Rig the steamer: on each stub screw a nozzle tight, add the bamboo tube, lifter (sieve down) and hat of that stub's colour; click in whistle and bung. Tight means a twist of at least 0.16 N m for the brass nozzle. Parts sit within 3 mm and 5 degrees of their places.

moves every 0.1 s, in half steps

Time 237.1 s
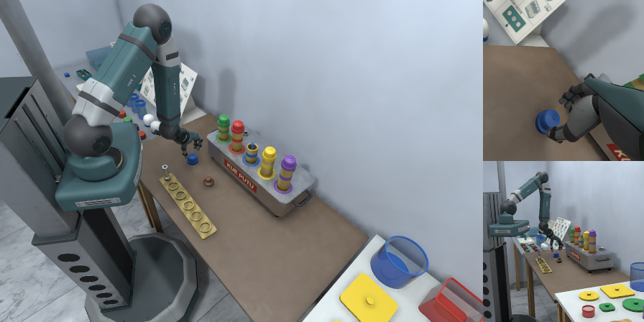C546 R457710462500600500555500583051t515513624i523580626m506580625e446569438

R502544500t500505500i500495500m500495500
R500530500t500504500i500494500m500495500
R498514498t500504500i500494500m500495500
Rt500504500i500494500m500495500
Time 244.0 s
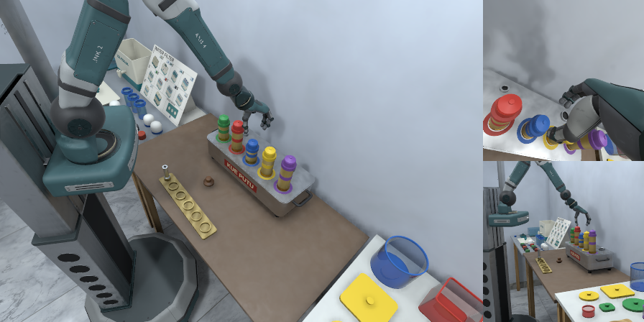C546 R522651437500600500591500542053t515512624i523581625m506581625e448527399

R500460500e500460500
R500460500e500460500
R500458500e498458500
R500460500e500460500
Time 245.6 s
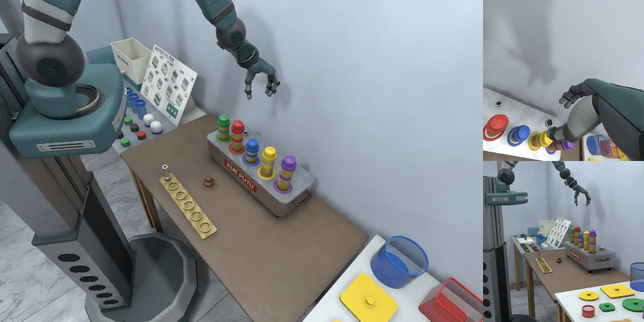C546 R522614437500600500591500542053t515512624i523581625m506581625e448492399

R500482500e507474504
R500492500
hold
hold
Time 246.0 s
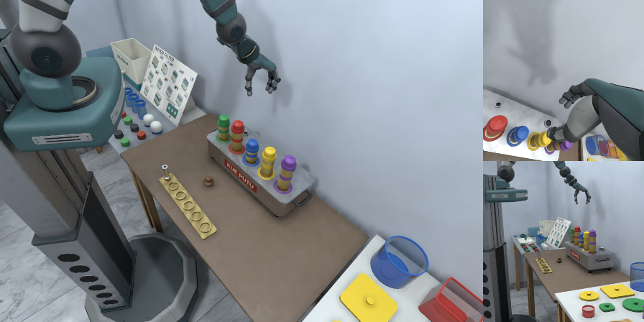C546 R522612437500600500591500542053t515512624i523581625m506581625e449489400

hold
hold
R486502499t500505500i500495500m500495500
R468510497500498500500t500512500i500488500m500488500
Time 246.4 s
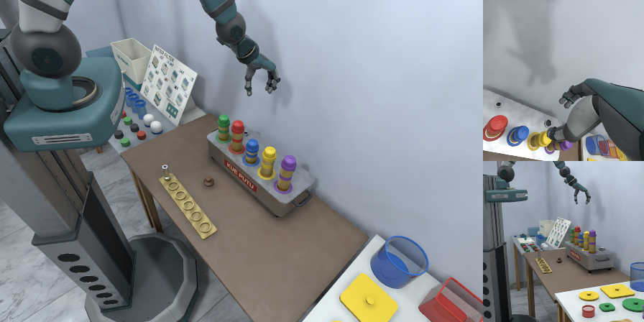C546 R521613437500600500591500542052t515513624i523580625m506580625e449489399

R447532497500494500500t500512500
R429554495500494500500t500504500i500499500m500499500
R423568496500492500500t500501500i500497500m500497500
R421572495500492500500i500499500m500499500
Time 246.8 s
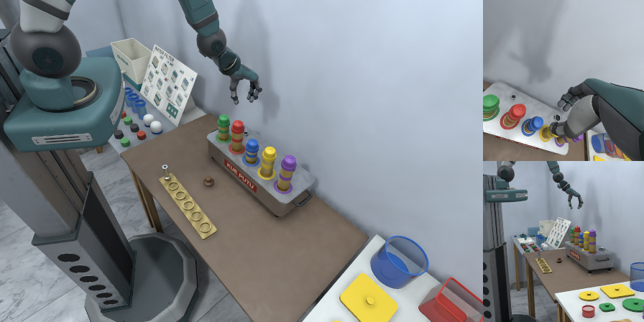C546 R507623436500600500589500546035t515522624i524572625m507572625e450490402

R421572495500492500500t500505499i500495499m500495499
R419572495500490500500t500502500i500499500m500499500
R419572495500490500500t500506499i500497499m500497499
R421572497500490502500t500501500i500501500m500500501
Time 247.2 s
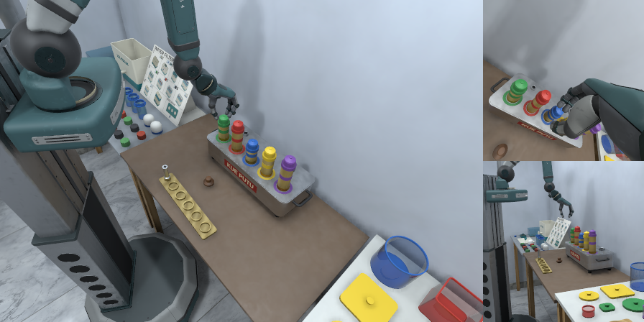C546 R490638435501600500585499552028t515525624i524568625m506568625e457498410

R421572497500488502500t500505499i500498499m500497499
R419574497500488500500t500500501i500501500m500500501
R419572497500486500500t500498501i500501501m500501500
R419572495500486500500
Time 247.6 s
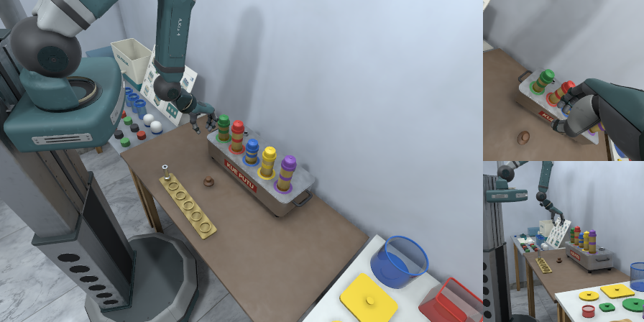C546 R473654434500600500580500560026t515527624i524568625m506567625e465514423

R423570496500484500500
R425566496500484500500
R429564497500484500500
R431562497500484500500
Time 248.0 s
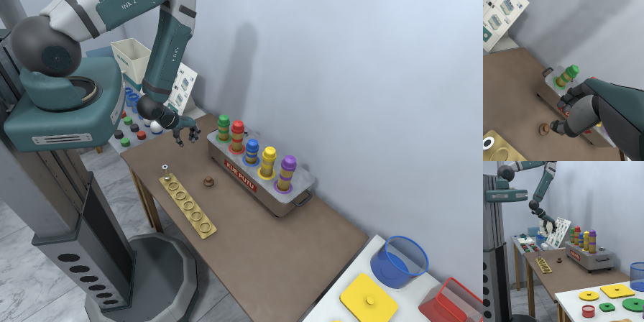C546 R457669433500600500572500569028t515525625i524569626m506569625e467536436

R433560498500482500500
R435558498500482500500
R439558497500482500500
R443558498500482500500
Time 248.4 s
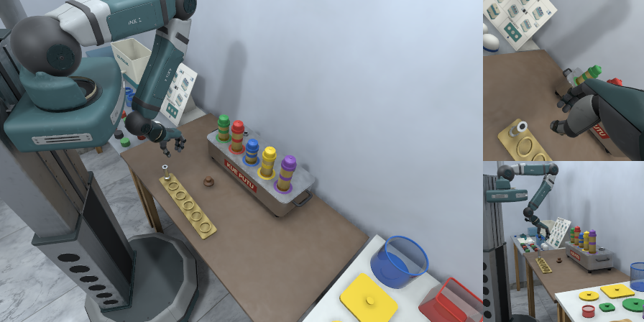C546 R444682432500600500562500578028t515525625i524569626m506569625e461557447

R447558497500482500500
R456558497500484500500
R470552498500488500500
R484540501
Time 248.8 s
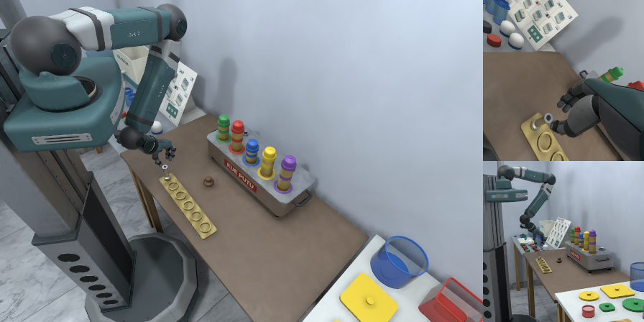C546 R435694431501600500552500585028t515525625i524569626m506569625e452572452

R492522500500498502500
hold
hold
hold
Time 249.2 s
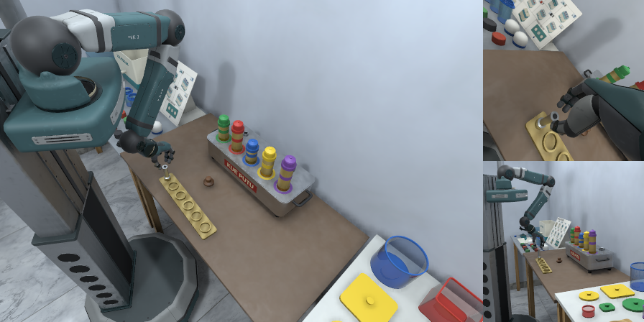C546 R434697431500600500552500586028t515525625i524569626m506569625e451575453

hold
R502522500t500506500i500494500m500495500
R502542500
R502540500t500506500i500494500m500495500
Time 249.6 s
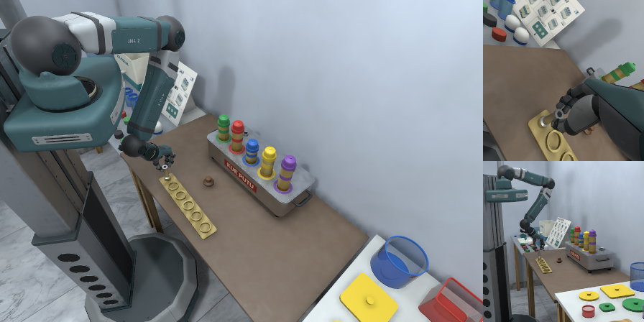C546 R434702431500600500552500586019t515530625i524564626m506564625e451579452

R502528500t500505500i500494500m500495500
R500514500t500505500i500494500m500495500
Rt500505500i500494500m500495500
Rt500500499i500499499m500495500
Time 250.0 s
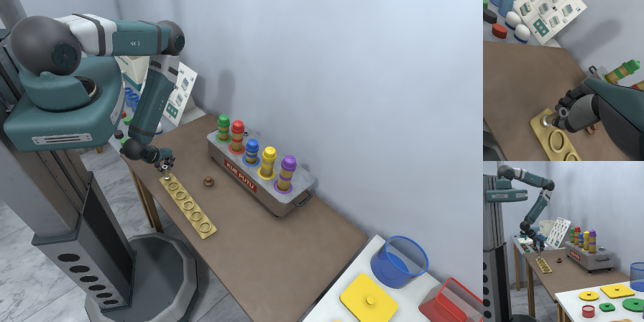C546 R434705432500600500552500586012t515533625i524560626m507560626e450582451

Rt500508497i499495498m500498498
Rt501515495i499493497m499495497
hold
R500498500
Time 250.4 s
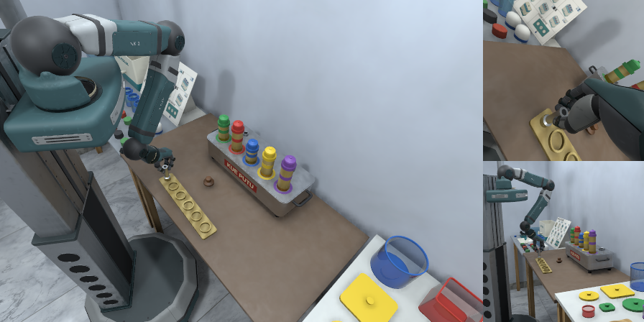C546 R434705432500600500552500586010t515534624i525559625m506559625e450582451

R500482500t502513496i498493498m500495498
R502462502
R509444508i498492498
R513432515500502498500
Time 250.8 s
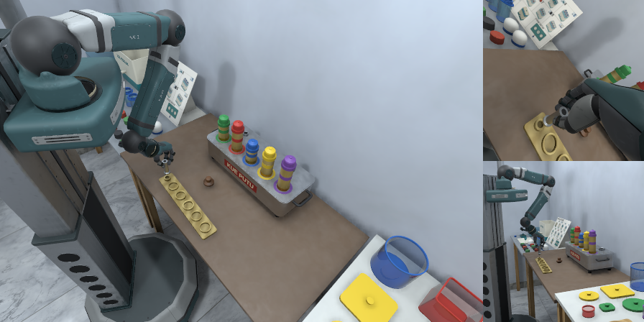C546 R435698432500600500552500586010t515535624i524559626m506559625e451575452

R522428521500504500500
R531428525500506500500t502513496i498492497
R543430530500508500500t502515495i498491496m500494497
R551434531500510500500t502517494i498490496m500493497
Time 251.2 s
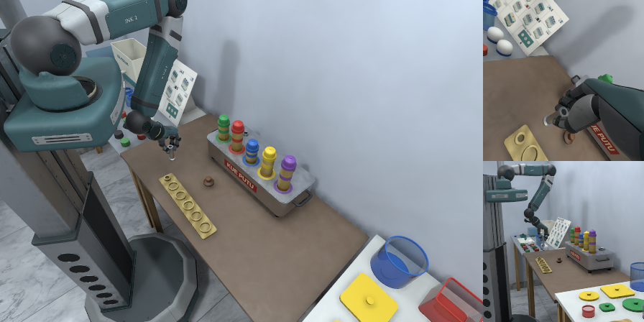C546 R443680439500600500556500583010t515534624i524559626m506559625e455555451

R559434531500512500500t503518494
R566434528500514500500
R573434530500514500500
R579436531500514500500
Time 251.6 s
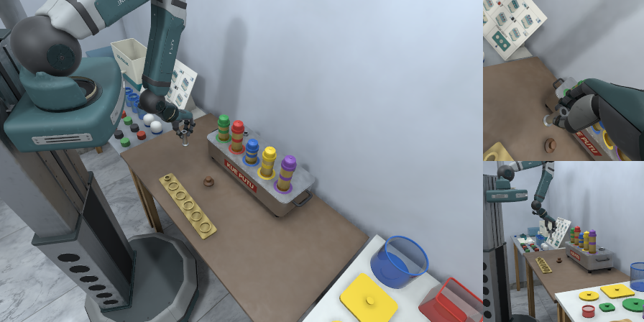C546 R457666445500600500564500577009t515535624i524559625m506559625e458532443

R582436536500512498500
R584438538500512498500
R585438543500510500500
R585440545500508500500
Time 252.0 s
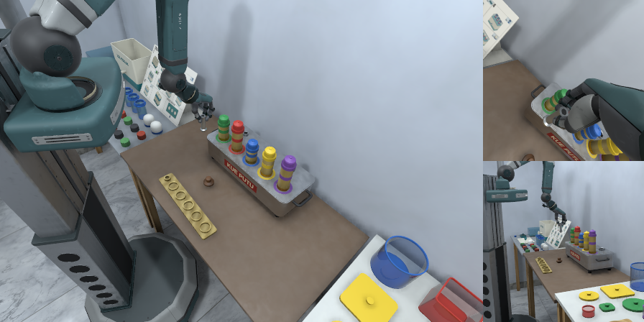C546 R475653454500600500570500571009t515535624i524559625m506559625e457514431

R586444545500508498500
R590448546500508498500
R594458549500508500500
R595472551500506500500
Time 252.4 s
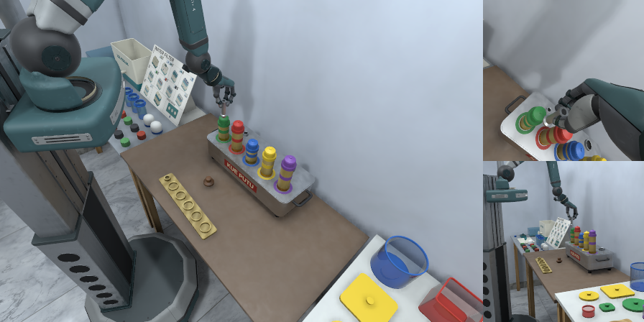C546 R494643465500600500574500567009t515535624i524559625m506559625e456506425

R593496551500506498500
R592520548
R578554539500504498500
R559582531
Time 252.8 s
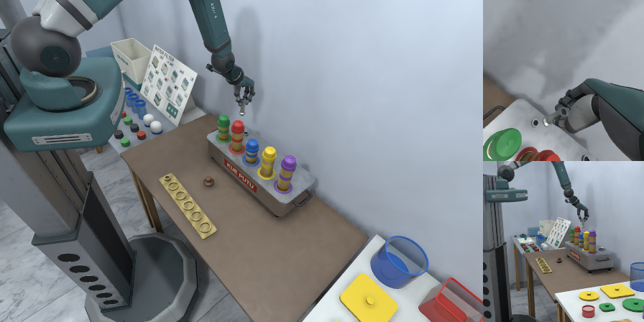C546 R512650474500600500576500565009t515535624i524559625m506559625e462516427

R537600520
R520602510500502498500
R508582502
R502556498
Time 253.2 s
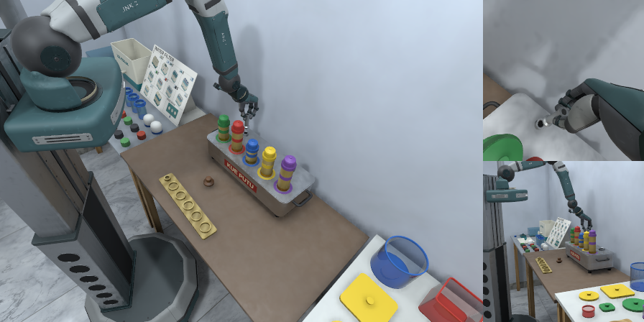C546 R516669477500600500576500564009t515535624i524559626m506559625e470534432

R498528498
hold
R498500500500500500500
hold
R500500500t503521492i497487495m499491496
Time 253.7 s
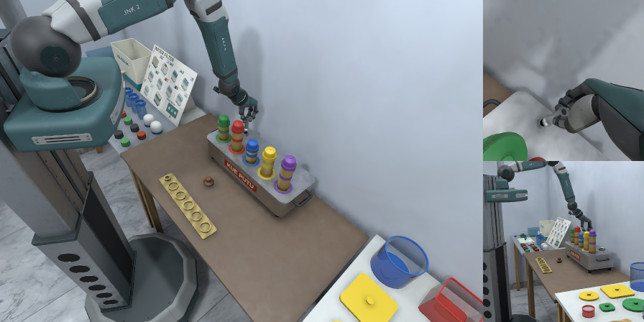C546 R516671477500600500576500564009t515535624i524559626m506559625e470537433

R500506500t505529487i496483493m499487494
R498512502t505530486m499486493
R498516502t505530486i497482493
R500516502
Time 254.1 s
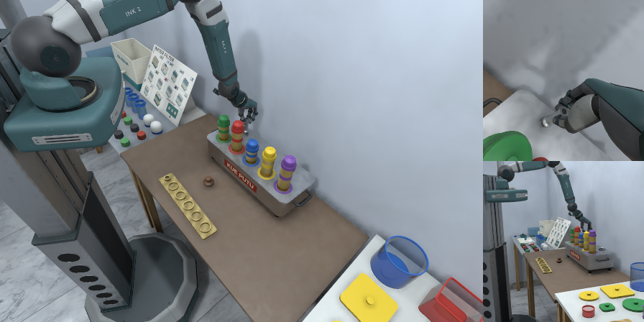C546 R516674477500600500576500565008t516536624i524559626m505559625e471539434

R500518500
R500520498t503526489i496482493m500488494
R500518498t502520492i496485494m500491496
R498522498t503523491i495484494m500490496
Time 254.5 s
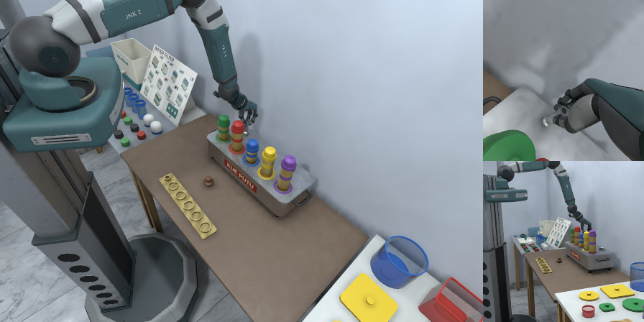C546 R516676477501600501576499565007t516536624i526558626m505558624e471542434

R498526498t503526489i494483493m500489495
R498530498t503530486i495484493m500487494
Rm500488494
hold
hold
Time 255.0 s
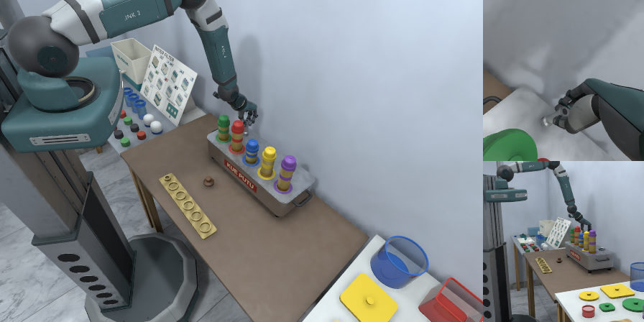C546 R516677477502600501576498565007t515535624i524558625m505557624e471543434

R498516500t503526489i497486495m501490496
R500506500t503523491i498488496m501492497
R500500500t502520493i498489496m501493497
R500494500t502518493
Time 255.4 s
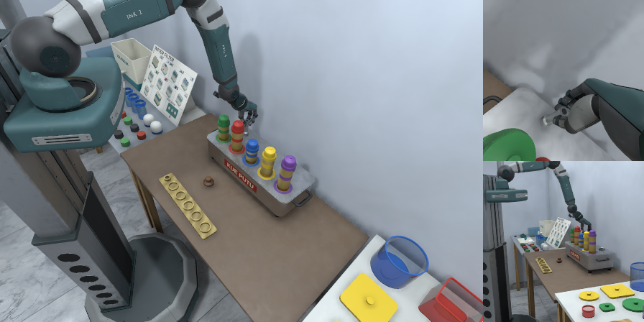C546 R516676476501600500576499565008t515535624i525559626m506558624e471542434

R500494502t501517494i497490496m500493497
Rt501511497i498493498m500496498
Rt501513496i498492497
Rt501514495m500495497
R500500500t501516495i498491497
hold
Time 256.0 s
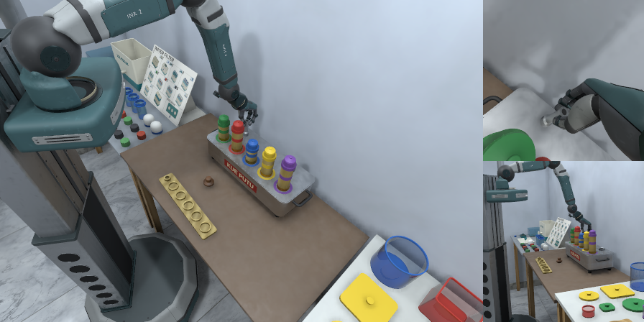C546 R516676476500600500576500564009t515535624i525559626m506558624e471542434

hold
Rt502515495m500494498
R500500500
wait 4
Rt501507498i499496499m500497499
R500498502t500499500i500501500m500501500
Rt500497500i500502500m500503500
Rt500496500i500504500m500505500
Rt500489499i501512499m500512500
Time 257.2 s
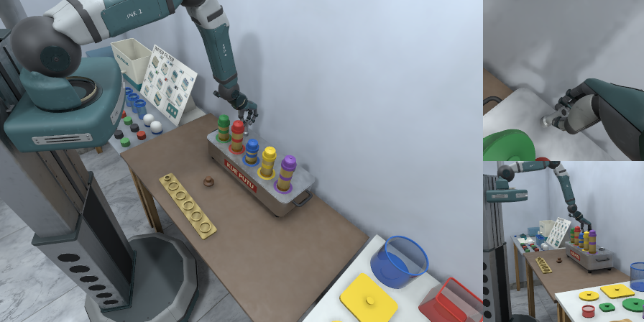C546 R516676477500600500576500565015t515532624i525561626m505561625e471542434

Rt500489500i499511500
Rt500493500i499507500m501507501
hold
Rm501500500
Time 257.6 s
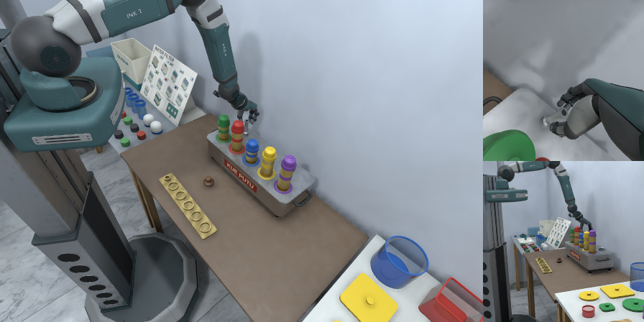C546 R516676477500600500576500565034t515522624i524571626m507571625e471542434

hold
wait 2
R500490500
R500474500
R497444497
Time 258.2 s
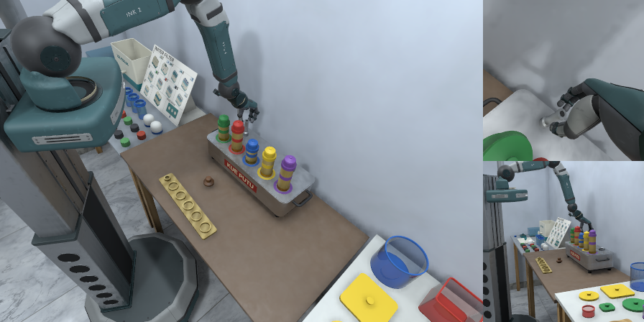C546 R516674477500600500576500565034t515522624i524571626m507571625e471539433

R493416492
R484404478
R472408461500502502500
R457426444500504502500
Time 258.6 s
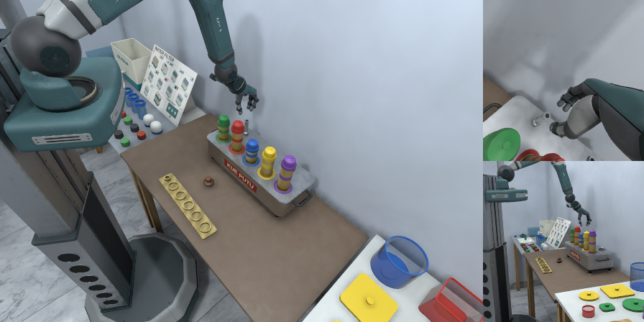C546 R513654472501600500577499564034t515522624i524571626m507571625e466521428

R444448429500504502500
R435470421500506500500
R432488416500506500500
R434508414498506502500
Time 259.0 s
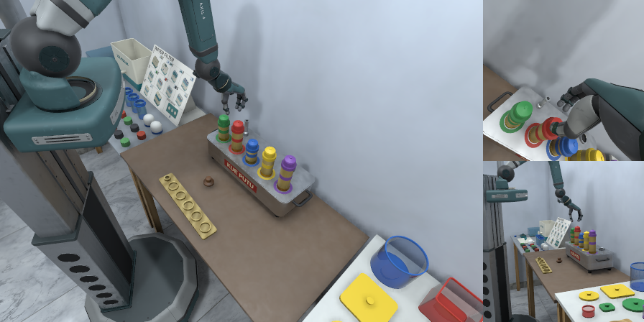C546 R499647456501600501579499561034t515522624i524571626m507571625e461509422

R436524417498506502500
R441546424500506502500
R449566432500508500500
R459582444500506500500
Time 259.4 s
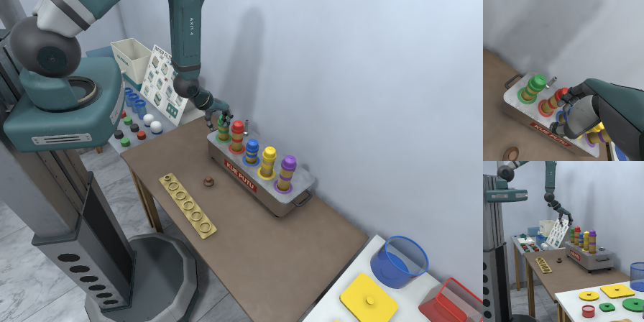C546 R486656440500600501582499557034t515522624i524571626m507571625e467515421

R467592454500504502500
R475600466500504500500
R479604473500504500500
R486606479
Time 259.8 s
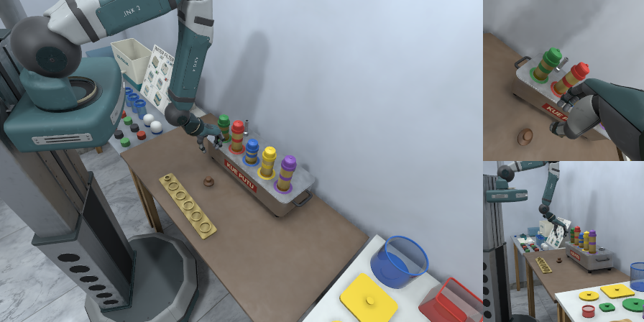C546 R481674433500600500584500554034t515522624i524571626m507571625e477539425

R489608483
R492606490
R495604493500502500500
R497588495
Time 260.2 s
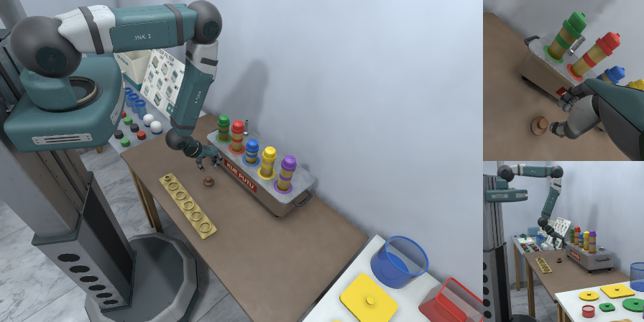C546 R479700430500600500585500553034t515522624i524571626m507571625e480563426

R498562498
R500534500
hold
hold
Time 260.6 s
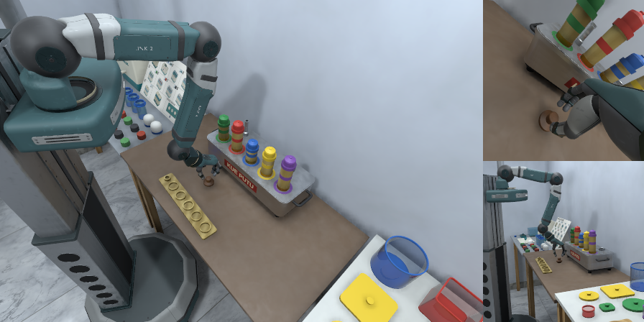C546 R478709429500600500585500553034t515522624i524571626m507571625e479572425

hold
hold
R500518500t500505500i500494500m500496500
R500536500
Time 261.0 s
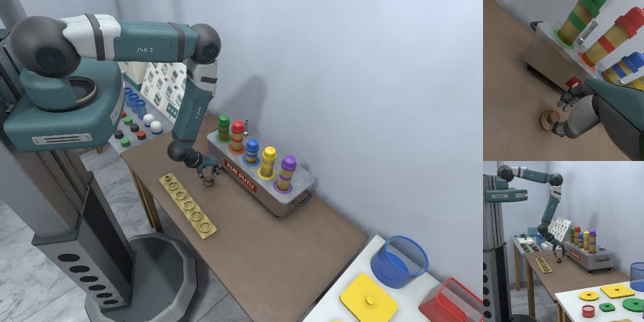C546 R478711429500600500585500553029t515525624i524569626m507569625e479573425

R500536500t500505500i500493499m500496500
R500524500t500504500i500493499m500495500
Rt500504500
R500502500t500504500i500496500m500495500
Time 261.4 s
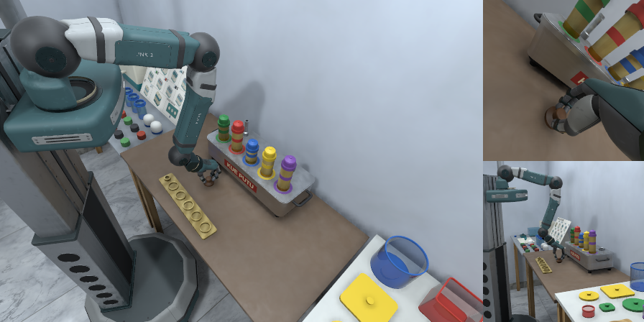C546 R478716429500600500585500553019t515529625i525562625m507564625e478579425

Rt500499500i499501500m500495500
Ri499502500m500495500
Rt500505499i499498500m500499500
Rt501513497i499494499m500498498
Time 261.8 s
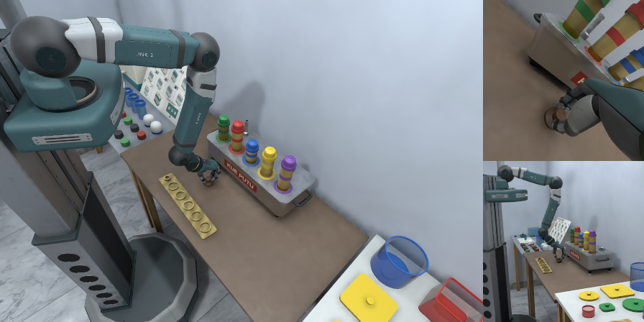C546 R478716429500600500585500553018t515528625i524562625m507561626e478579425

R500498498t501512497
R500484500
R502464500t501511497i499494498m499495498
R504434499t501512497i499493498
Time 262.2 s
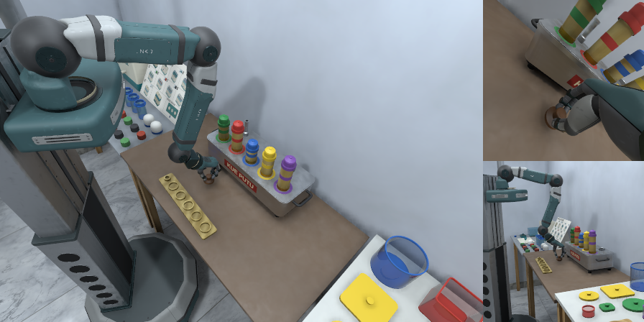C546 R479710429500600500585500553016t515531624i524562626m506562625e479575425

R510410500500502500500t501513497m499494498
R518400500t501514496i499492497
R525398499500504500500t501516495i499491497m500494497
R535400497500506500500t502517495i498490497m500493497
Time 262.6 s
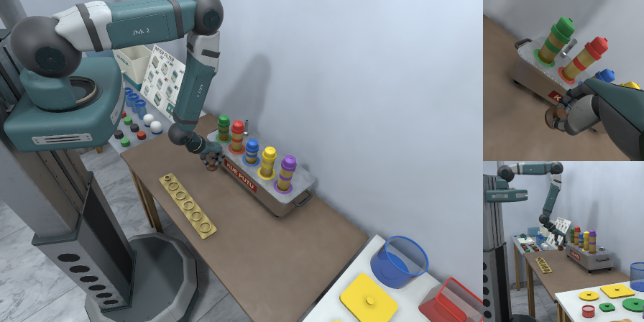C546 R483689429500600500586500551015t515531624i524562625m506561625e481554424

R546404497500508500500t502517494
R556410498500508500500
R564414499500510500500
R570420499500510502500
